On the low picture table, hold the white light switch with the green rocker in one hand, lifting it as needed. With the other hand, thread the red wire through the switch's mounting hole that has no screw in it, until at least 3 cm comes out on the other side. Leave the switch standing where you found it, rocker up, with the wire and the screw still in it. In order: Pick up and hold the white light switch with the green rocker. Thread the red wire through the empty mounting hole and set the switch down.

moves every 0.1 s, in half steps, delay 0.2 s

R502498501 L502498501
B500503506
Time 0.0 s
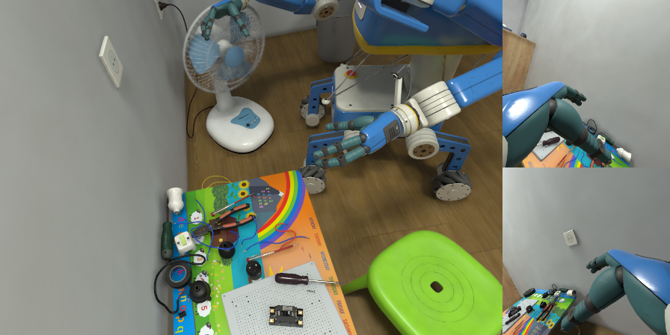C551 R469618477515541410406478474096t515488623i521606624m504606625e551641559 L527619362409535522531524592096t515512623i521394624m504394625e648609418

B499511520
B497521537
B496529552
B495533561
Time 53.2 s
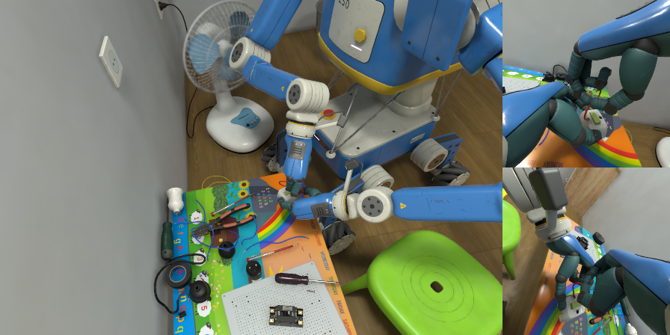C551 R512660364493600498468496405000t518540607i519551609m506545563e485631461 L509671365460557572588500548026t515482624i515427625m506455563e619606322

R492498516494500481500
R486498514491500478500
R483496511490500475500
R482498508491500473500
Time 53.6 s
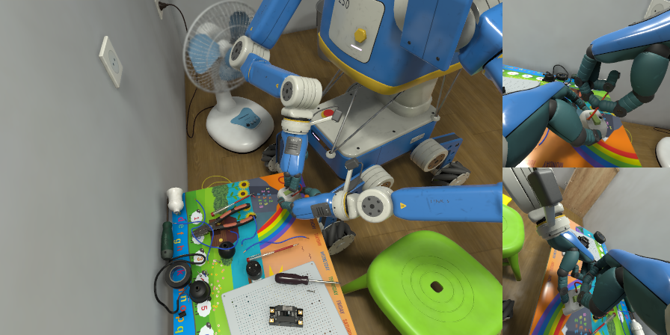C551 R511660366504600495468496405000t518540607i519551609m506545563e484632467 L509671365460557572588500548026t515482624i515427625m506455563e619606322

R480498503491500471500
R481498500492500474500
R481498495493502478500
R486498491495500485500
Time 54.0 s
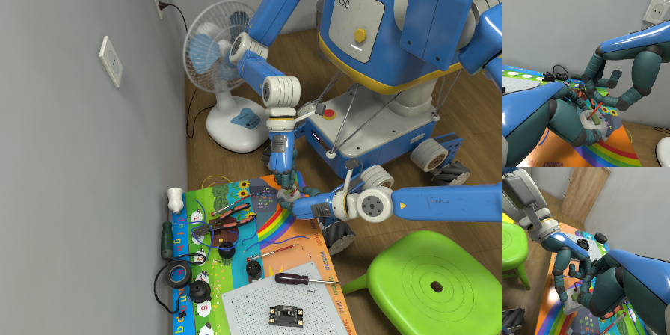C551 R508660367521597489467497406000t518540607i519551609m506545563e484633474 L509671365460557572588500548026t515482624i515427625m506455563e619606322

R490498488496500492500
R495498485
R502498490502500507500
R508496495503500514500
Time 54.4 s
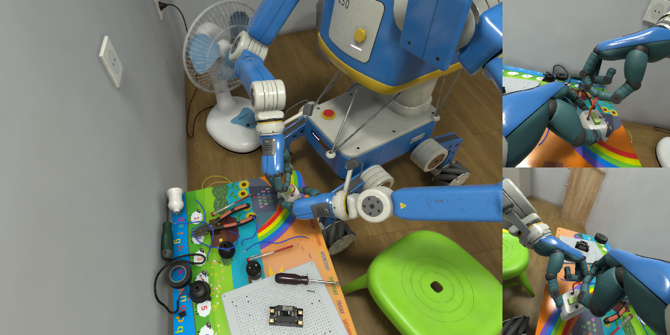C551 R506660364528595487467497406000t518540607i519551609m506545563e483633474 L509671365460557572588500548026t515482624i515427625m506455563e619606322

R515496501505500517500
R513496505505500515500
R509498505503500510500
hold
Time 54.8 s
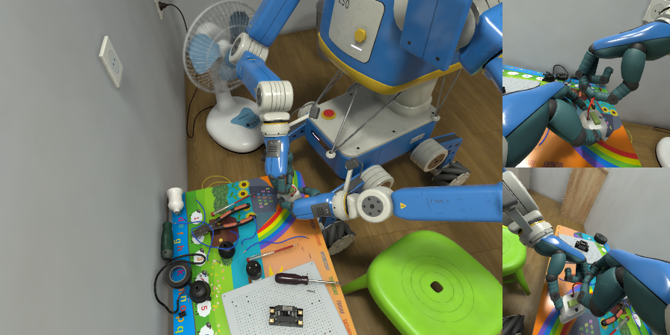C551 R508660364519598490467497406000t518540607i519551609m506545563e484633471 L509671365460557572588500548026t515482624i515427625m506455563e619606322

hold
hold
hold
R497498503499500496500
R492500504497500490500
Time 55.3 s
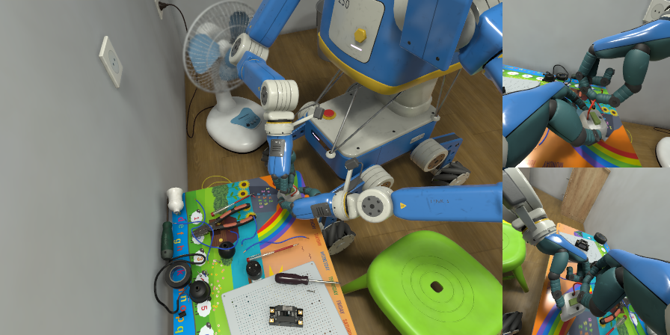C551 R508660364518598490467497406000t518540607i519551609m506545563e484633470 L509671365460557572588500548026t515482624i515427625m506455563e619606322

R490504505496500488500
R492504504495500490500
R495502502496502492500
R497498501
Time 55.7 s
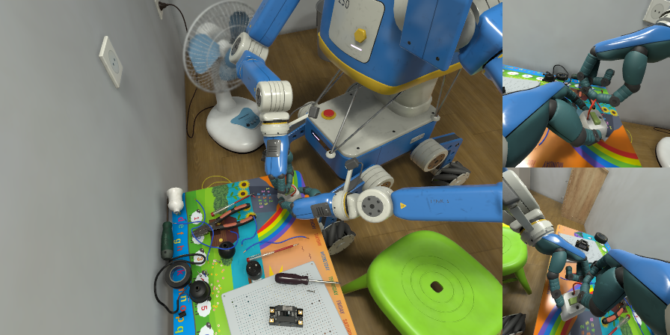C551 R507661365524596488467497406000t518540607i519551609m506545563e484634473 L509671365460557572588500548026t515482624i515427625m506455563e619606322

hold
hold
hold
R499500502492500497500
R497504503486502493500
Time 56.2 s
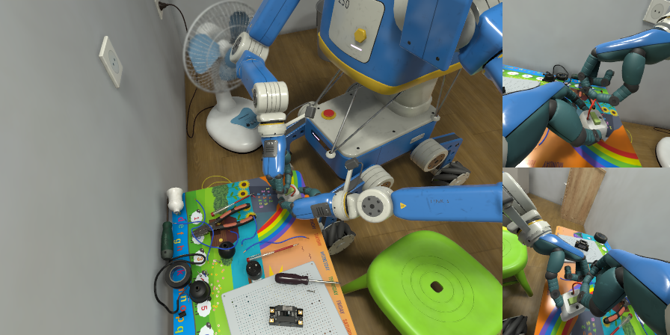C551 R506661365526596487466497406000t518540607i519551609m506545563e484634474 L509671365460557572588500548026t515482624i515427625m506455563e619606322

R494506506483502488500
R492506505485502484500
R490508505488500481500
R490510503490498480500
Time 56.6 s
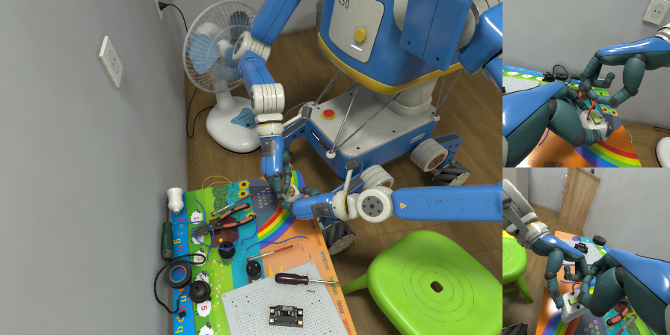C551 R506662365532592479465491407000t518540607i519551609m506545563e486636479 L509671365460557572588500548026t515482624i515427625m506455563e619606322

R490510503492498480500
R493510502492498480500
R495510502494498481500
R495512502495496483500e489492507
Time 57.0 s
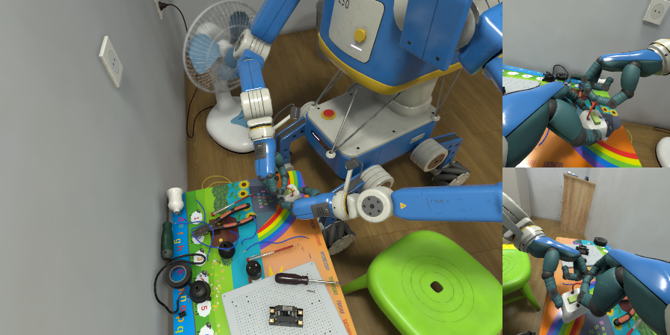C551 R505665365544586474464490407000t518540607i519551609m506545563e486636483 L509671365460557572588500548026t515482624i515427625m506455563e619606322

R497510501496496488500
R497508501496498492500
R499504502
R499500502501500498500
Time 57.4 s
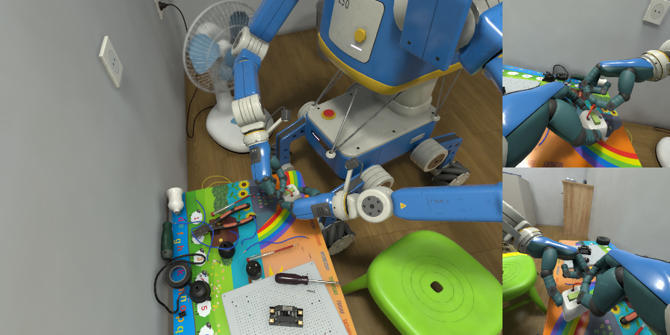C551 R504667365552581473466491407000t518540607i519551609m506545563e484635484 L509671365460557572588500548026t515482624i515427625m506455563e619606322

hold
hold
hold
hold
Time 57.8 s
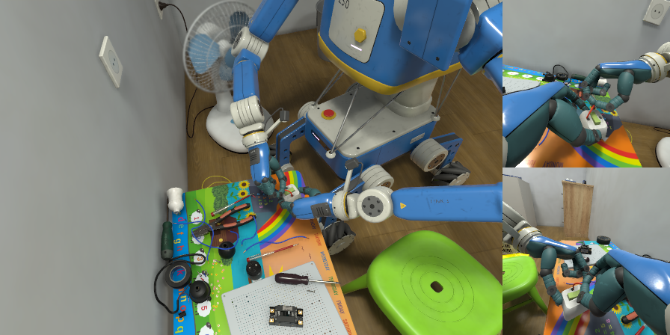C551 R504667365553580473465492407000t518540607i519551609m506545563e484635484 L509671365460557572588500548026t515482624i515427625m506455563e619606322

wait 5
R502492501503498503500
R503486499505496508500
R505480498505496515500
R507480498506498519500
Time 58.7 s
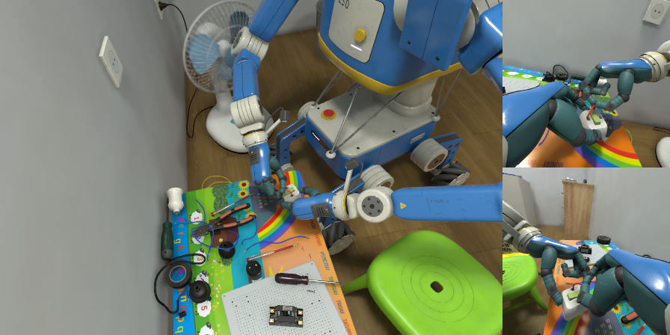C551 R504666365552582475467493406000t518539607i519551609m506545563e484635483 L509671365460557572588500548026t515482624i515427625m506455563e619606322

R509482499505500521500
R509482499505500521500
R509486499507500522500
R509486499508500520500
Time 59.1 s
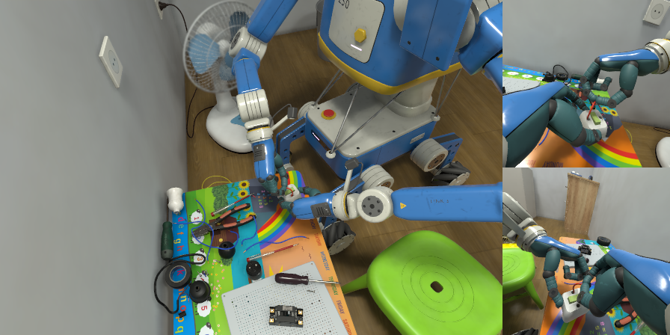C551 R505664365541589479468492405000t518539607i519551609m506545563e483634480 L509671365460557572588500548026t515482624i515427625m506455563e619606322

R509486499510498519500
R509488499514496516500
R509488499515496516500
R510488497514496516500
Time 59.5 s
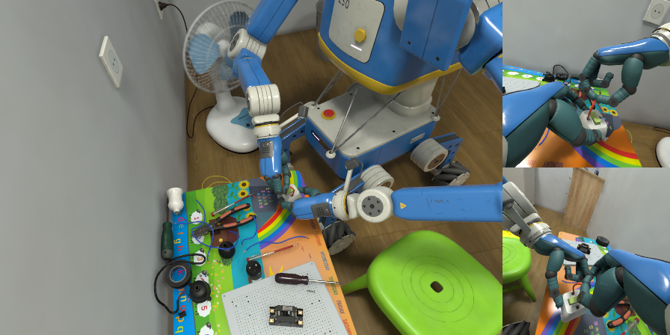C551 R506662365529594485470494405000t518539607i519551609m506545563e482632476 L509671365460557572588500548026t515482624i515427625m506455563e619606322

R511486498513498517500
R513486498513498517500
R515482501514498516500
R513478500514498514500
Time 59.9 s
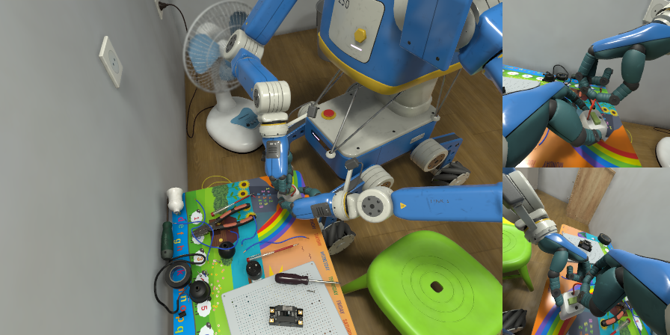C551 R508660365519598495472500404000t518539607i519551609m506545563e480629469 L509671365460557572588500548026t515482624i515427625m506455563e619606322

R510474502512498509500
R506470500507498505500
R501472503
R501474503
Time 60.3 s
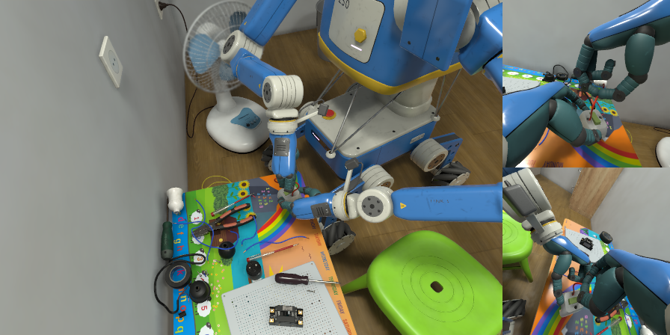C551 R509656365513599502473506404000t518539607i519551609m506545563e479626463 L509671365460557572588500548026t515482624i515427625m506455563e619606322

hold
R500490500
hold
hold
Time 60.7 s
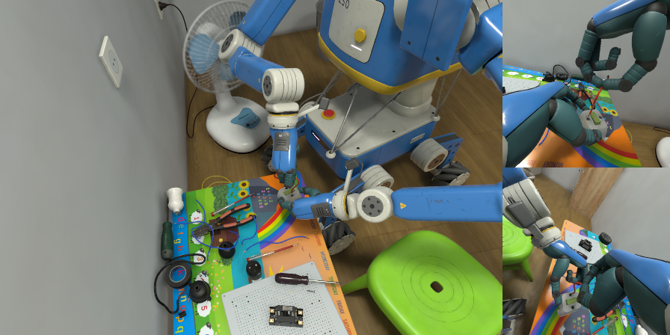C551 R510653365512599503474506404000t518539607i519551609m506545563e478625462 L509671365460557572588500548026t515482624i515427625m506455563e619606322

hold
hold
hold
hold
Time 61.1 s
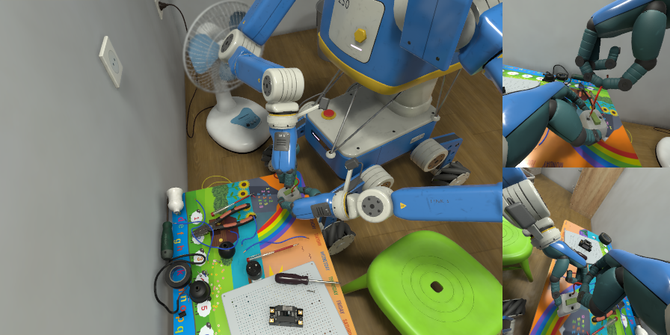C551 R509653365512599503474506404000t518539607i519551609m506545563e478625462 L509671365460557572588500548026t515482624i515427625m506455563e619606322

hold
L502496501497500501500
L502496501494500504500
L502496501490500509500
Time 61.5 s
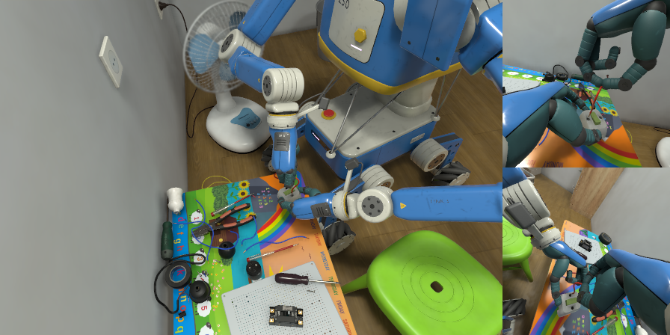C551 R509653365513599503474506404000t518539607i519551609m506545563e478625462 L509671365460557572588501548026t515482624i515427625m506455563e619606322

L501498503486500514500
L503496503481500518500
L503496503477500522500
L503496503477500523500
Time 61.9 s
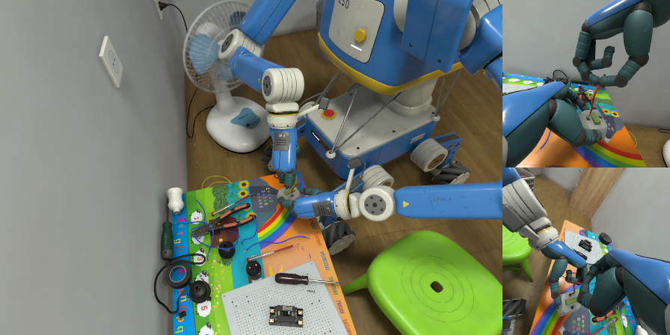C551 R509653365513599503474506404000t518539607i519551609m506545563e478625462 L509671365456560567587512547026t515482624i515427625m506455563e624610327

L502496501477498523500
L504496501478498520500
L504496501481498517500
L503498503487500512500
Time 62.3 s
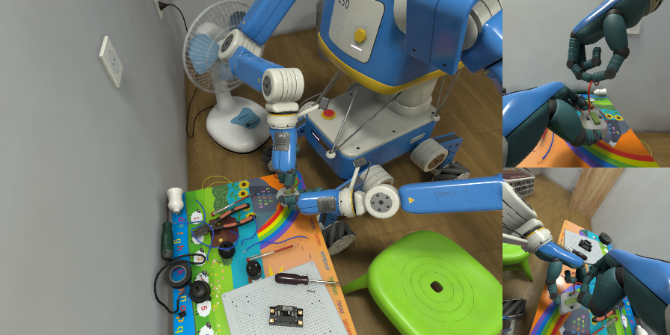C551 R509653365513599503474506404000t518539607i519551609m506545563e478625462 L509670364446562557584532545026t515482624i515427625m506455563e631618338

L501498503493500508500
L500496500496500505500
hold
hold
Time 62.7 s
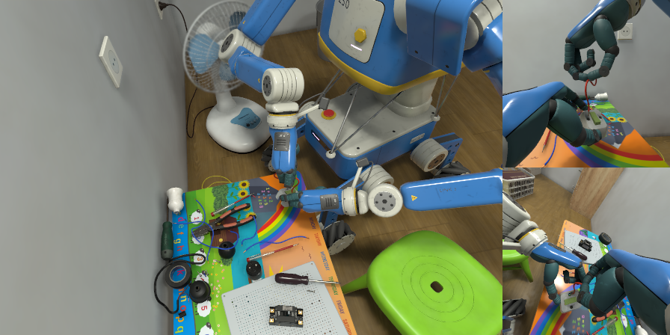C551 R509653365513599503474506404000t518539607i519551609m506545563e478625462 L509670365442562553581540542026t515482624i515427625m506455563e633622344

hold
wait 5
L499498502501500496500
L499498502506500494500
L497498501513500488500
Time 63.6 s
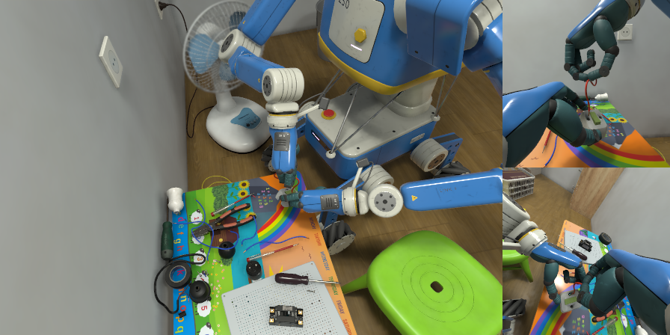C551 R509653365513599503474506404000t518539607i519551609m506545563e478625462 L509670364442562553582539543026t515482624i515427625m506455563e633622343

L497496501519502482500
L497496501523502477500
L498498499527500473500
L498498499527500473500
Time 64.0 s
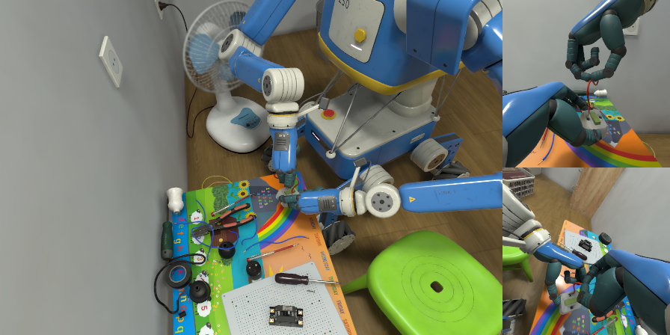C551 R509653365513599503474506404000t518539607i519551609m506545563e478625462 L509670365450562560585525546026t515482624i515427625m506455563e628616334

L499498497523500477500
R499502502 L499498497517500483500
R499506502 L499498497513500488500
R499510502 L500498500
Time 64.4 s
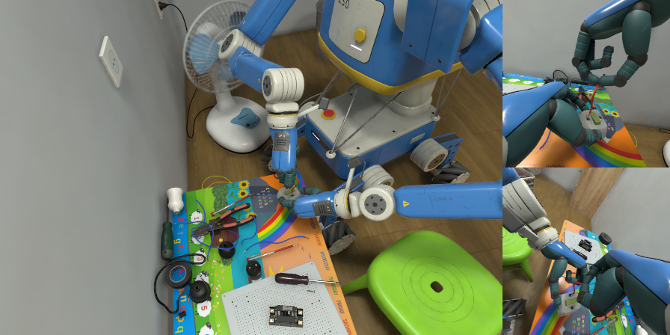C551 R509653365513599502474506404000t518539607i519551609m506545563e478625462 L509671365459559570587504548026t515482624i515427625m506455563e621607323

R499512502
R501512503
R501514503
R500514500
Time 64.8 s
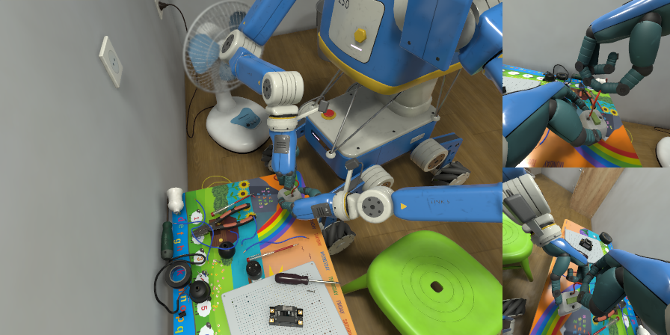C551 R509656365513599503474506404000t518539607i519551609m506545563e479626463 L509671365460557572588500548026t515482624i515427625m506455563e619606322

R500512500
hold
R501500503
hold
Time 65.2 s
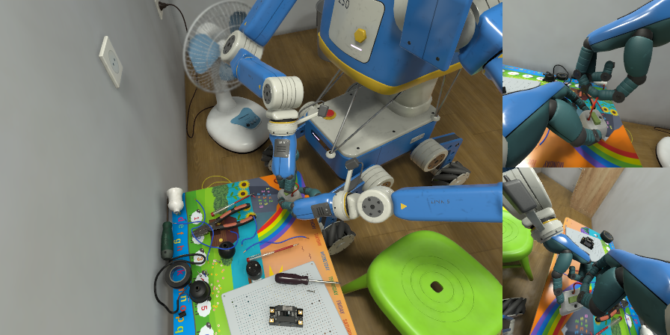C551 R509658365513599503474506404000t518539607i519551609m506545563e480627463 L509671365460557572588500548026t515482624i515427625m506455563e619606322

hold
hold
hold
hold
R500498500
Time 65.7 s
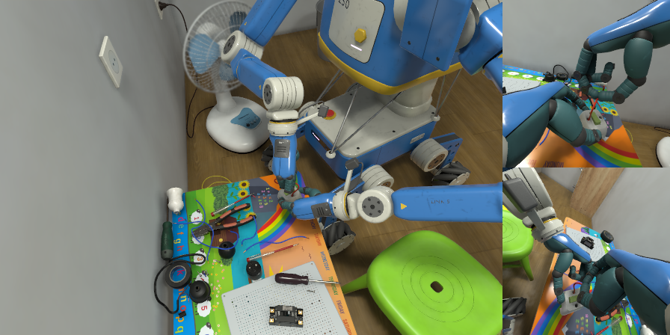C551 R509659365513599503474506404000t518539607i519551609m506545563e480627464 L509671365460557572588500548026t515482624i515427625m506455563e619606322

R501498498 Lt500488498
hold
hold
hold
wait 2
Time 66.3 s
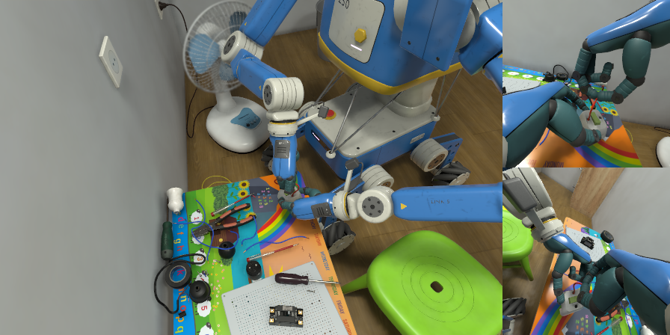C551 R509659365513599503474506404000t518539607i519551609m506545563e480627463 L509671365460557572588500548026t514482624i515427625m506455563e619606322

hold
hold
R501498503
R501500503
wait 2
R500500500
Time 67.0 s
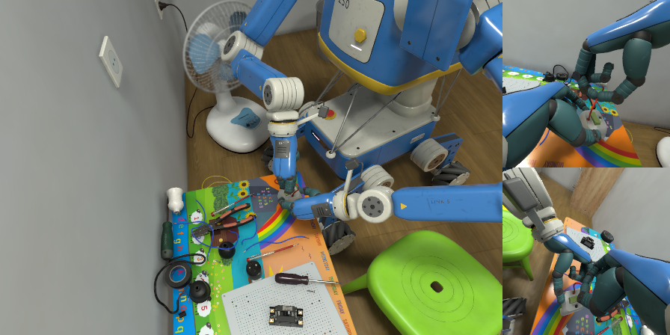C551 R510659365513599502474506404000t518539607i519551609m506545563e480627463 L509671365460557572588500548026t514482624i515427625m506455563e619606322

hold
hold
R501500503
hold
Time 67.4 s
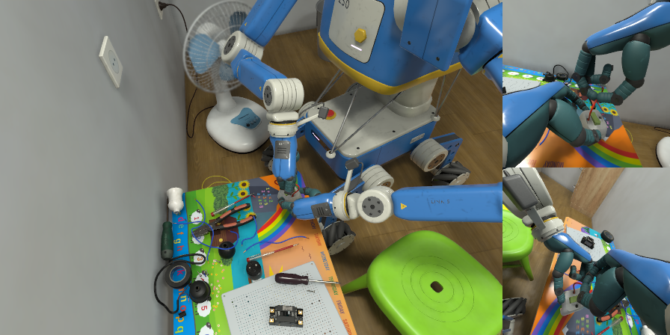C551 R509659365513599503474506404000t518539607i519551609m506545563e480627463 L509671365460557572588500548026t514482624i515427625m506455563e619606322

R499500502
R500500500
hold
R502500501
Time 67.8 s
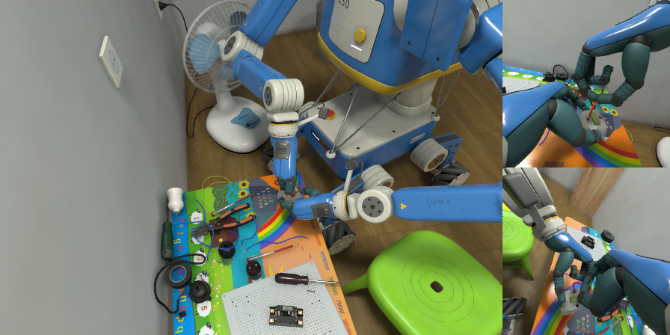C551 R509660365513599503474506404000t518540607i519551609m506545563e480627464 L509671365460557572588500548026t514482624i515427625m506455563e619606322

R499500502
R499500502
hold
hold
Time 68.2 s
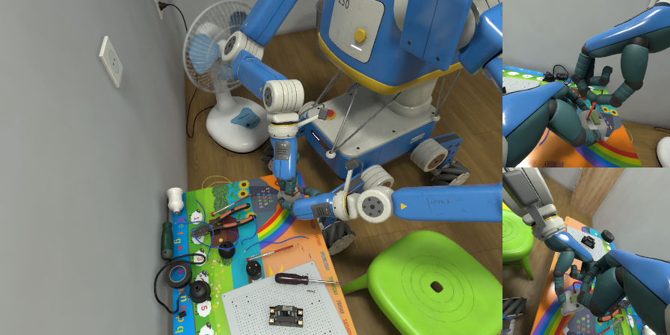C551 R509660365513599503474506404000t518540607i519551609m506545563e480628464 L509671365460557572588500548026t514482624i515427625m506455563e619606322

Lt502488498
hold
hold
hold
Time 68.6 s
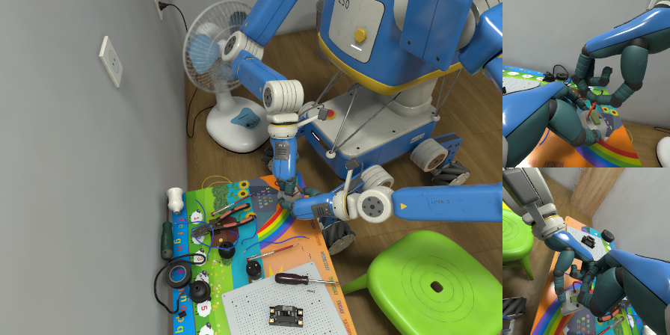C551 R509660365513599503474506404000t518540607i519551608m506545563e480628464 L509671365460557572588500548026t514482624i515427625m506455563e619606322

R502496501
R501494503
R501492503
R501494503
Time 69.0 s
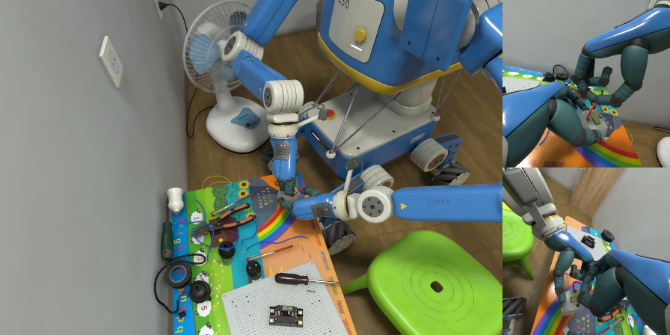C551 R510660365513599503474506404000t518540607i519551609m506545563e480628464 L509671365460557572588500548026t515482624i515427625m506455563e619606322

hold
hold
hold
hold
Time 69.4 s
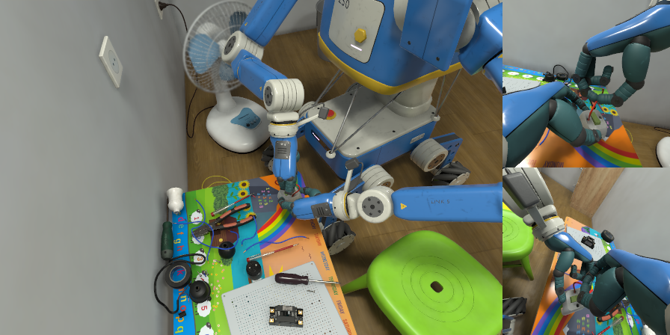C551 R510660365513599503474506404000t518540607i519551609m506545563e480628464 L509671365460557572588500548026t515482624i515427625m506455563e619606322

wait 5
R501498503
hold
R499500502
hold
R500500500
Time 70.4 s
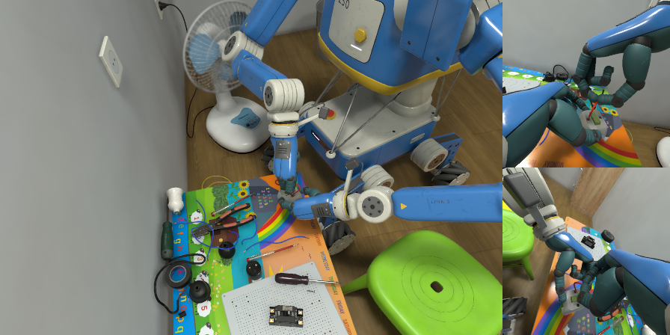C551 R510660365513599502474506404000t518540607i519551609m506545563e480628464 L509671365460557572588500548026t515482624i515427625m506455563e619606322

hold
hold
hold
hold
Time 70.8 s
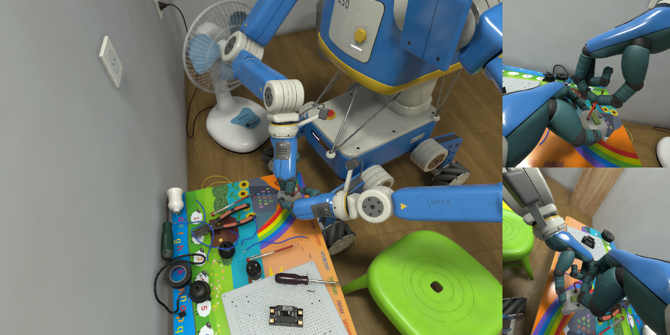C551 R510660365513599503474506404000t518540607i519551609m506545563e480628464 L509671365460557572588500548026t515482624i515427625m506455563e619606322

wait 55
R501494503
R499490502
R500488500504500499500
R499490497510500497500
R499492497512500496500
R499494497511498498500
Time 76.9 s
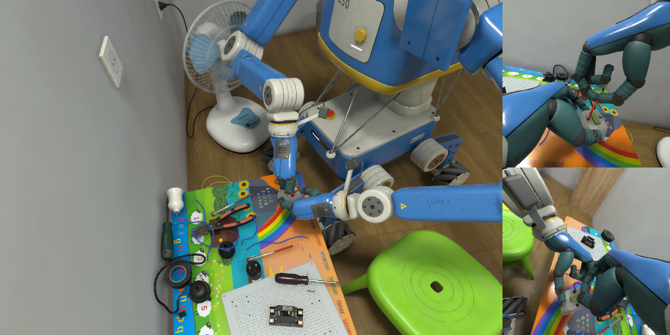C551 R510659365513599505474509404000t518540607i519551609m506545563e480627462 L509671365460557572588500548026t515482624i515427625m506455563e619606322

R500496500509498499500
hold
hold
hold
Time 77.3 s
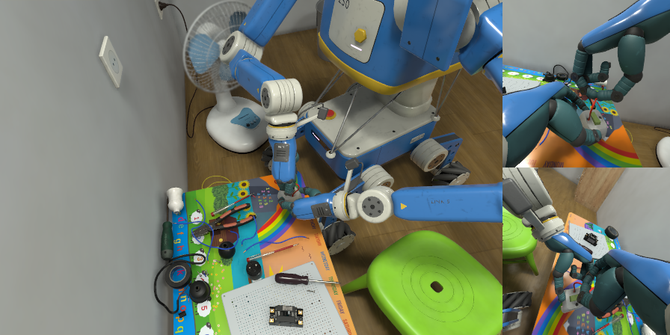C551 R509659365514598511475515404000t518540607i519551609m506545563e479625459 L509671365460557572588500548026t515482624i515427625m506455563e619606322

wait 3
R500500500
R500502500
R500504500
R500502500
hold
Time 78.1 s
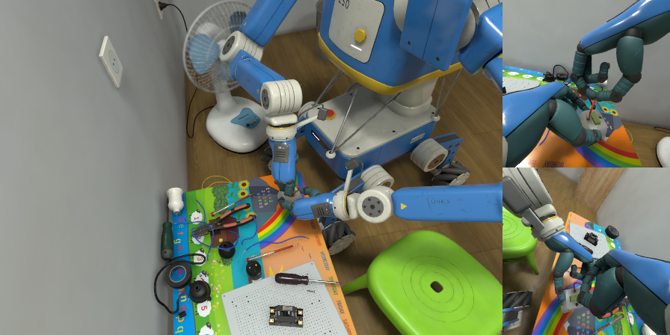C551 R509659364514598511475515404000t518540607i519551609m506545563e480625459 L509671365460557572588500548026t515482624i515427625m506455563e619606322

R500500500
hold
hold
R499498502
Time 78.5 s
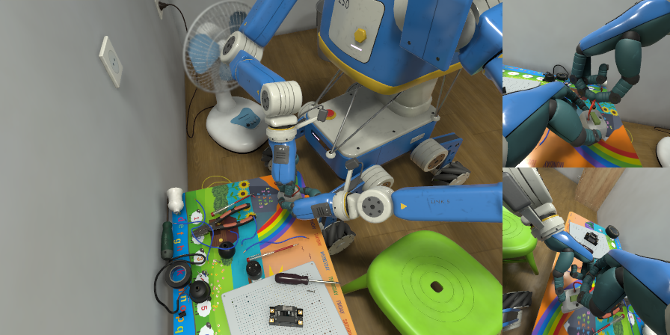C551 R509660364514598511475515404000t518540607i519551609m506545563e480625459 L509671365460557572588500548026t515482624i515427625m506455563e619606322

hold
hold
R501498503
hold
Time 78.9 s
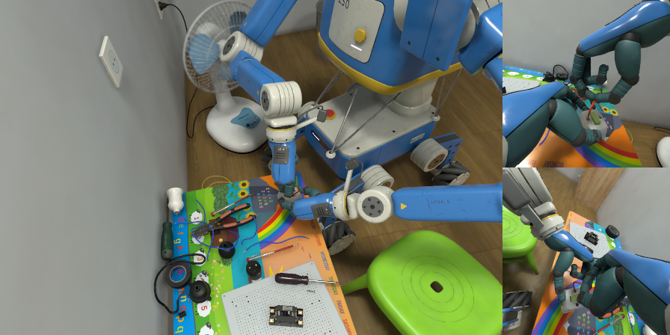C551 R509660364514598511475515404000t518540607i519551609m506545563e480625459 L509671365460557572588500548026t515482624i515427625m506455563e619606322

hold
R500498500
hold
hold
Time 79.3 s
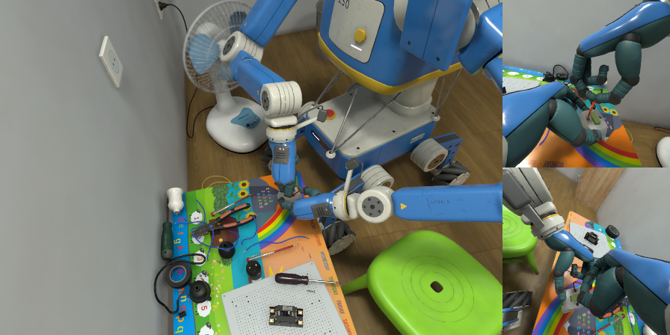C551 R509660364514598511475515404000t518540607i519551609m506545563e480625459 L509671365460557572588500548026t515482624i515427625m506455563e619606322

hold
R502496501
R504496501
R506496502
R504498501
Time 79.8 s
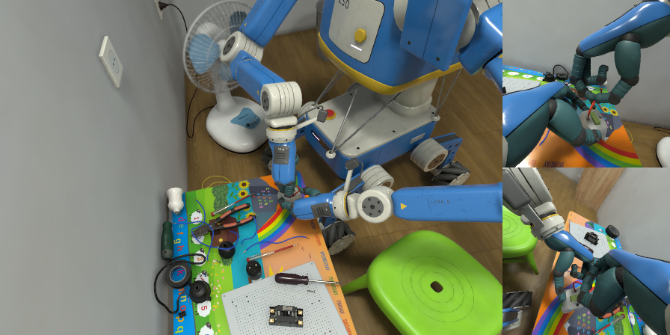C551 R510660364514598511475515404000t518540607i519551609m506545563e480625459 L509671365460557572588500548026t515482624i515427625m506455563e619606322

hold
R498498499
R496498501
hold
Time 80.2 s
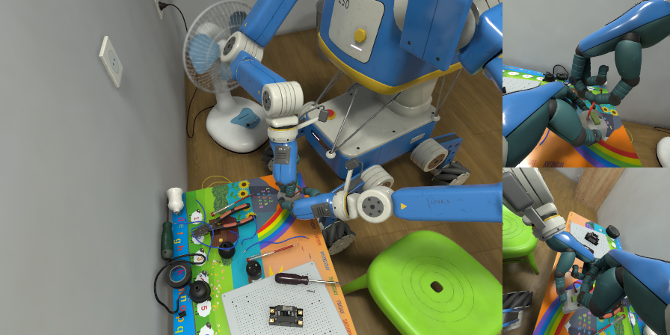C551 R510660364514598511475515404000t518540607i519551609m506545563e480626459 L509671365460557572588500548026t515482624i515427625m506455563e619606322

hold
R502496501
R504496499
hold
